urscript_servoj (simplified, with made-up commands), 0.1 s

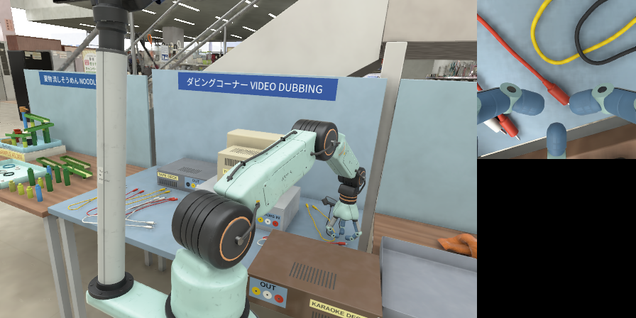R joints 17 60 60 2 54 34, 608 -199 35, -1 0 -100, 60 -80 0, 25, tips 0 -20 133, 18 10 133, -18 10 133. Torso joints 295. Base. Camera -430 -239 622, 87 41 -29, 44 -90 4
servoj([0.3042, 1.0466, 1.0436, 0.0360, 0.9478, 0.5997])
rq_move(210)
set_thumb([0.000, -0.020, 0.133])
set_index([0.018, 0.010, 0.133])
set_middle([-0.018, 0.010, 0.133])
set_torso([0.295])
set_base([0.000, 0.000, 0.0000])

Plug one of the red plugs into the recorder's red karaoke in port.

servoj([0.3028, 1.0534, 1.0586, 0.0365, 0.9257, 0.5990])
rq_move(209)
set_thumb([0.000, -0.021, 0.133])
set_index([0.019, 0.011, 0.132])
